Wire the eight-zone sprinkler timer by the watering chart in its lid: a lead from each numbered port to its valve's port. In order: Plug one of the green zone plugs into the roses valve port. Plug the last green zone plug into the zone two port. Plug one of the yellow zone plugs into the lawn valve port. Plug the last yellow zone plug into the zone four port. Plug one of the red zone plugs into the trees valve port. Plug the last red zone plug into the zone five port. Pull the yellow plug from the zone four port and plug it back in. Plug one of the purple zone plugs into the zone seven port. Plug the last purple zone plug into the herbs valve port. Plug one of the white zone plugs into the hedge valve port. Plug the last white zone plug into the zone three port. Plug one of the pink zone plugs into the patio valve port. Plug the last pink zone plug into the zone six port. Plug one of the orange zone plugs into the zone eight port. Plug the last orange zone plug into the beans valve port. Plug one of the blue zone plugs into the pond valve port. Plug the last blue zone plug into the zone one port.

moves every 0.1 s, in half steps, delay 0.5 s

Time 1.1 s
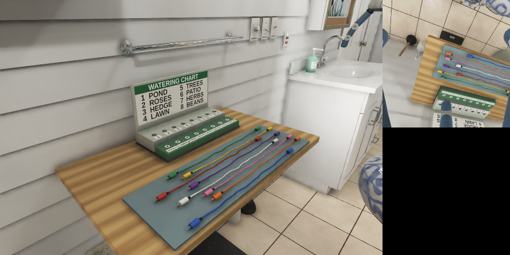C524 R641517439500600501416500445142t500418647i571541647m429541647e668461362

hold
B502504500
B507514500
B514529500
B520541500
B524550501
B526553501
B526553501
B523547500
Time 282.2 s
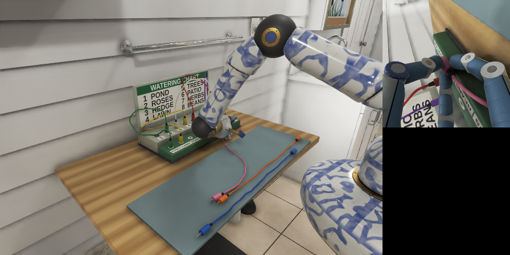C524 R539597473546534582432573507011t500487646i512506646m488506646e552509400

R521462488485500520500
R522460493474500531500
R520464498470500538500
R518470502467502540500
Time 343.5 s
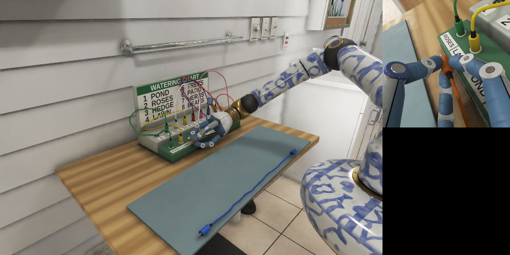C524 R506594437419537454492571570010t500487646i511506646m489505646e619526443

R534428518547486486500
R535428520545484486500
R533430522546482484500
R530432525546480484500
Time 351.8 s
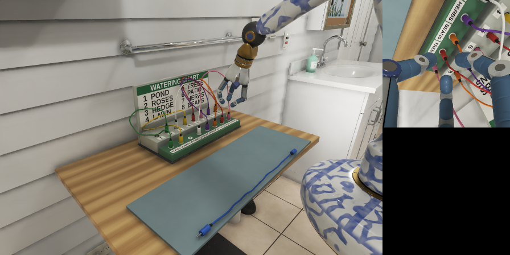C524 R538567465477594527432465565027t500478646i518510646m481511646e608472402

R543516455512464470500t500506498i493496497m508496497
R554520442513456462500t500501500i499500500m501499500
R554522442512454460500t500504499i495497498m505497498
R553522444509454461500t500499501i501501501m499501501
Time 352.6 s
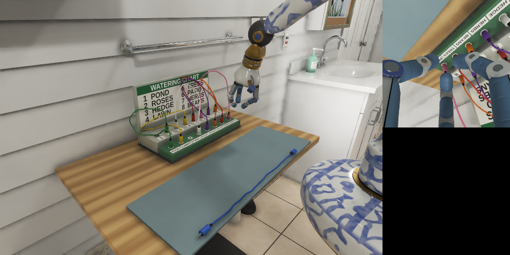C524 R546569456488595530415475546020t500482645i515509645m485509645e608468394

R553522444498456457500t500496502i504502503m495502503
R554522442494456456500m496502502e498500495
R555522443494458456500e495502502
R552524446492458455500i502501501
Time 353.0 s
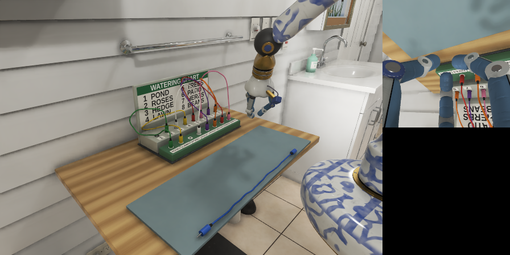C524 R558573444505594534401500514015t500484645i513508644m487508645e608465385

R547530450490460454500
R533544465486460453500
R518554479485464457500
R505540491491478471500
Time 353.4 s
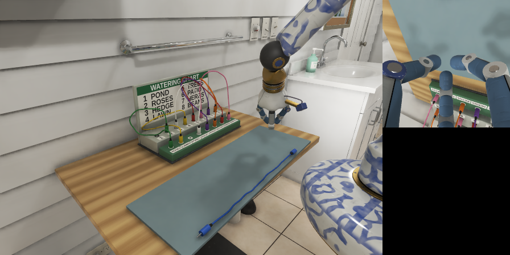C524 R570578432522590538407531482016t500483646i514508646m486508646e607464382

R501516496
hold
R502500501499500502500
hold
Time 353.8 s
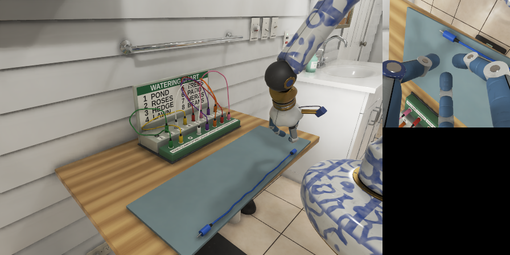C524 R580586422540581542435558451020t500482646i515509647m485509646e599469393

hold
R514516515500500500500
R529532531
R537540540500498500500
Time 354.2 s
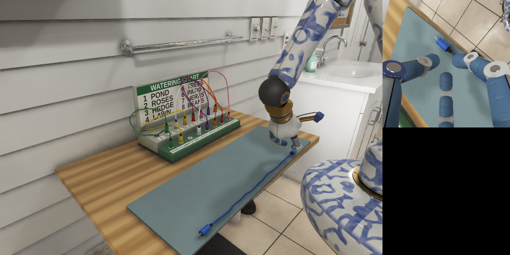C524 R581590421545579543443562446020t500482646i515509647m485509646e596472397

R536538538
R525536525
R513530513
R503520503
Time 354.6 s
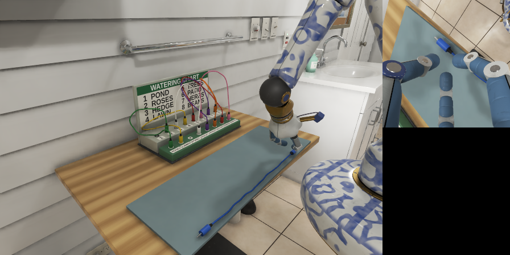C524 R582591422544579543443561445020t500482646i515509647m485509646e596472398

R500512500
R500504500
hold
hold
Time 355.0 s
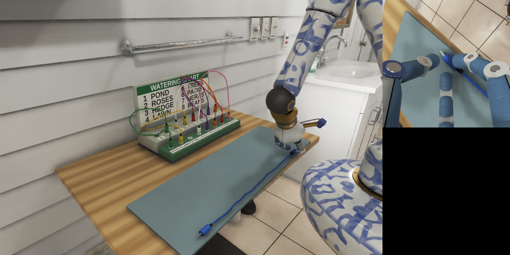C524 R589599430544579543444561445020t500482646i515509647m485509646e596476405

hold
Rm499501501
Rt500505500i495497500m504499500
hold
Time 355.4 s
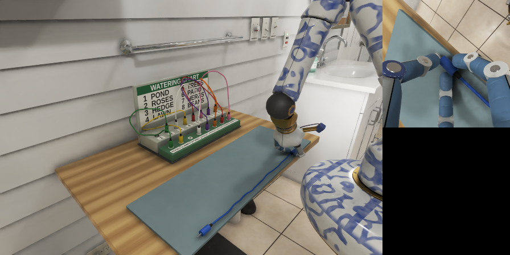C524 R589602430544579543444562445019t500482646i515509647m485508646e594479408

Rt500505500m504498500
Rt500505500i500500499m500501500
Rt500505500
Rt500505500
Rt500501499i495498498m504498499
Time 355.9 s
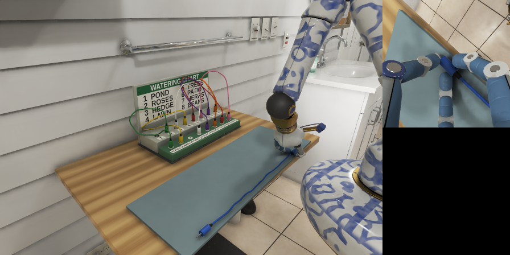C524 R589602430544579543444562445018t500483647i515508647m485508646e595479408

Rt500503498i491496497m507496497
R500484500
R499450502m507497497
R485432512502500501500
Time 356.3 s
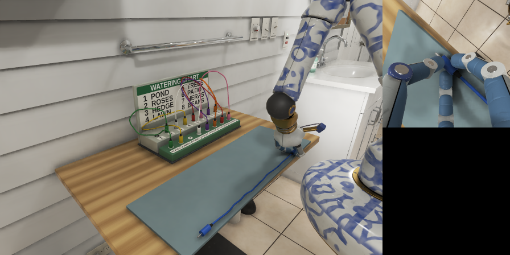C524 R589602430544579543444562445012t500489647i514507647m486507647e595479408

R462436529504500501500m508498497
R437454548506498502500i493499497e504496495
R422474560507498504500m507498497e487518525
R414486566509500505500m507499497e474530540
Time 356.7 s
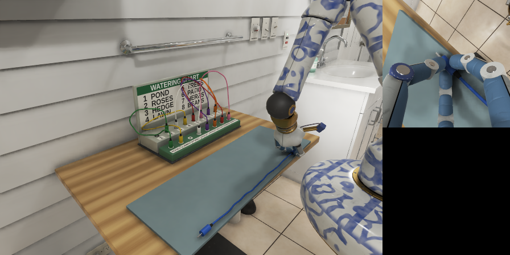C524 R589600430544579543444562445008t500491646i512506647m487506646e597475404

R411492569509500505500
R409492568511498506500
R408492570511498506500
R408492570511498506500
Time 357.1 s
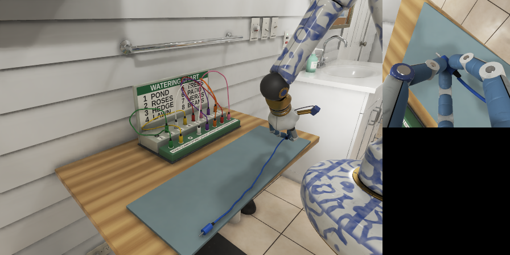C524 R582588436543578545443562446007t500492645i512505647m487506646e599472399

R408494570511498506500
R419504563509498505500e459550533
R436522552508498503500i492500497e461554533
R456528536506498502500t499500500
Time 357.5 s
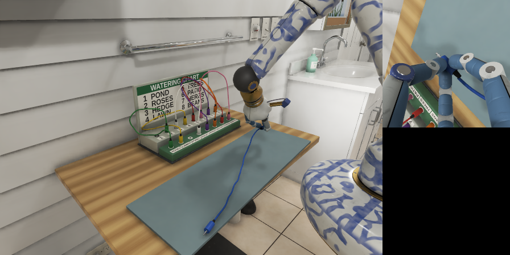C524 R564586450540577549441563449007t500492645i512505647m488506646e593479407

hold
R494504504
R502500501
hold
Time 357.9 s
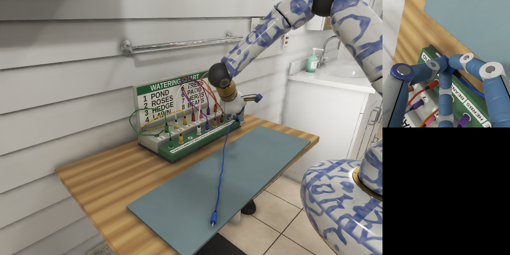C524 R545585464538575554439564453007t500492645i512505647m488506646e584488414

hold
hold
R500506500509498510500
R499512502519498517500
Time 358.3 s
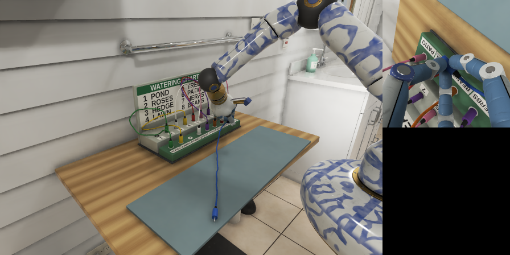C524 R540588469537574556439565454008t500492645i512506647m487506646e580494417

R502514501524500523500t500501499i494497497m506498497
R500516500524500523500
R500516500522500522500
R500516500522498522500i493499497
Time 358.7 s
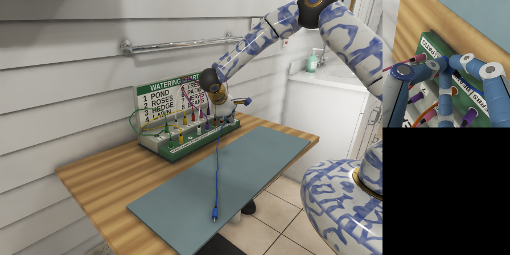C524 R540588469537574556439565454008t500492645i512506647m487506646e580494417

R502516501522498522500
R500516500520498522500
R497512501513500513500
R497508503
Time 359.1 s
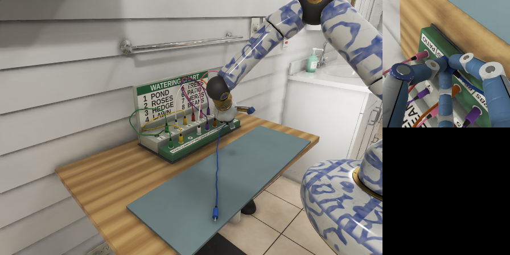C524 R539591469526569567430562464007t500492645i512505647m488506646e580491414

R499506504i492499497
R499506504500500500500
hold
R497502501503502499500i494499498m505499498
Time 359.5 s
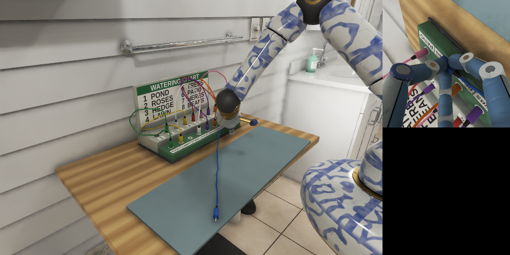C524 R539595470515561578422555472007t500492645i512505647m488505646e578491413

R496504501507510492500i498500499m502500499
R493506502514518484500t500499500i501500500m500501500
R490508503520522479500i501501500m499501500
R490510503522522480500t500498500i502502500m498502500e441566501
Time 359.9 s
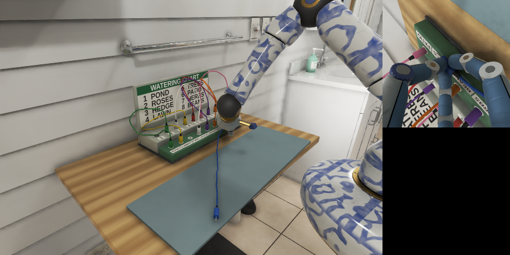C524 R538596471514560579421554473007t500492645i512505647m487505646e577493414

R493510502522522478500
R495510502522520480500i500502500
R495508502515512486500
R497504501m502500500
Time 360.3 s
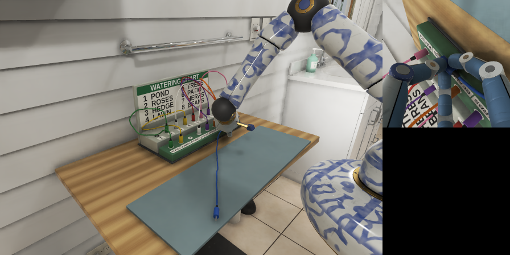C524 R538596471522555581422560481008t500491645i513504646m487505646e572497414

hold
Rt500503498
Rt500504498
hold
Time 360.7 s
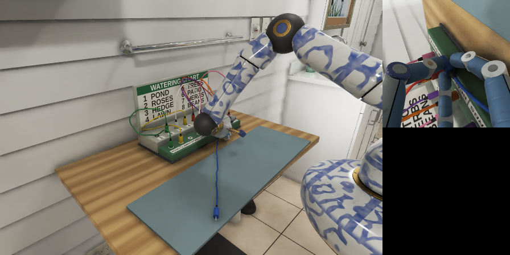C524 R537597471542537583430572503013t500488645i515506647m485506646e561510413

Rt500498501i497500500m502500501
Ri495499500m504499501
Rt500498501i495498500
Ri498500499m502500499
Rt500505498i493497496m506497496
Rt500509496i488495493m511494493
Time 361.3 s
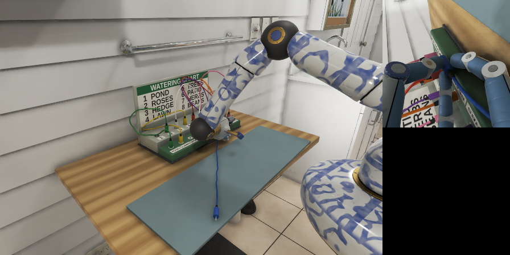C524 R537598471544534583432573506013t500487645i514507647m487507646e559512413

R502498501t500511495i486493492m513493492
R506488496
R510478489499502502500
R510466478492502510500
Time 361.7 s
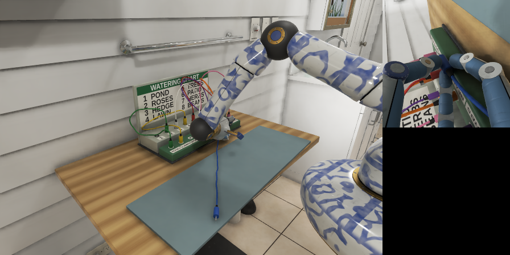C524 R537598471544534583432573506012t500485646i513506648m488506648e559512413

R508458471485500520500
R503456467478500528500
R496460467471502535500
R488468468469502536500
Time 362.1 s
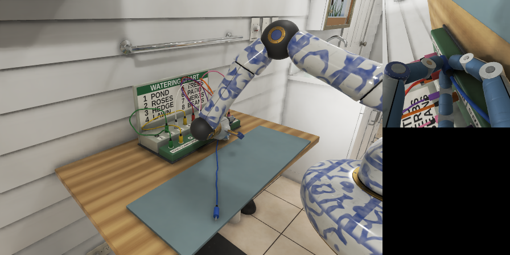C524 R537597471544534583432573506009t500487646i512506646m489506646e559511412

R483474469468502538500e568446498
R478482471466502537500
R474488472466504537500
R470492471467504535500
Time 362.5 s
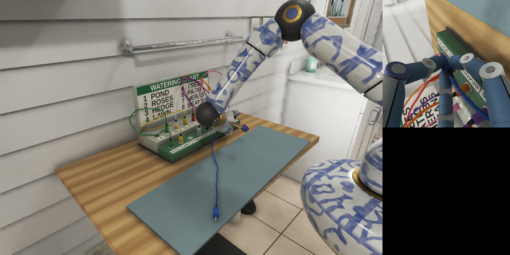C524 R539590465539547579423564499009t500487646i512506646m489506646e567499411

R465496471467504535500
R465498473465504535500
R465500473465506535500
R465500473465506535500i488492492m512492493e547504529
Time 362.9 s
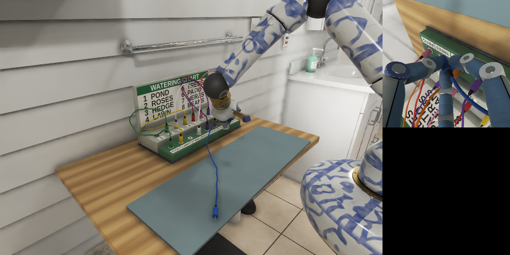C524 R535585458524572565409541488009t500487646i512506646m489506646e581486410

R465500473463504534500
R467500474463504534500
R465502473461506533500
R462504476461506533500
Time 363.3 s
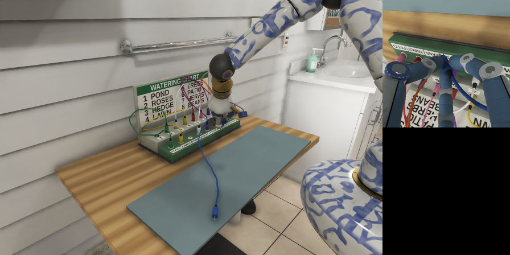C524 R528584451505589546402514485009t500487646i512506646m489506646e590482411

R456506485464504530500
R456512506476502521500
R459516520486502510500
R475512519494500504500
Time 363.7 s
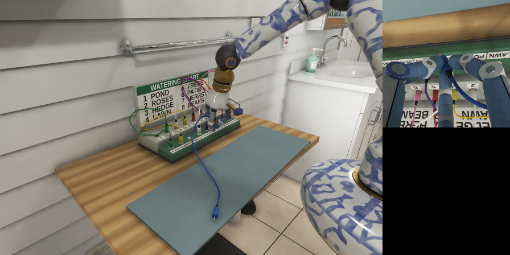C524 R520585445484596523402487488009t500487646i511505646m489505646e599484416

R491504508499500502500
hold
hold
hold
